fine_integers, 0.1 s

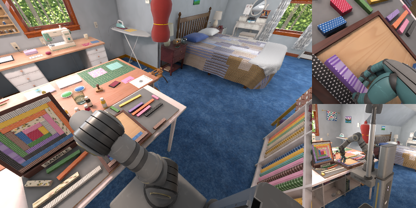R 470 75 38, -1 41 -91, 1 -91 -41, 18, tips 13 24 104, 20 54 105, 6 54 105. Base. Camera -4 100 670, 49 -52 -69, -73 -69 0
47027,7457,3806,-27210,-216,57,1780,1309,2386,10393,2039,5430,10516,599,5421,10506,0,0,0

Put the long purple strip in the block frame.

47023,7457,3784,-27212,-218,82,305,1401,3125,10206,1971,4965,10402,526,4982,10353,-4,-18,0
